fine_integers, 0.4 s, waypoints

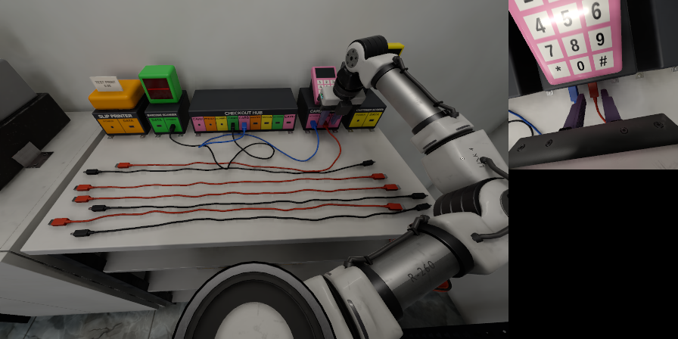R 782 -240 63, 30 2 -96, 7 -100 0, 29. Base. Head 0 49. Camera 249 0 428, 66 0 -75, 0 -100 0
78241,-24038,6330,-30942,-1041,-4692,2852,0,0,0,-15,8490

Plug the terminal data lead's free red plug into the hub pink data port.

74522,-18093,9645,-30313,-4453,-4628,2852,-2,1,1,-22,8462
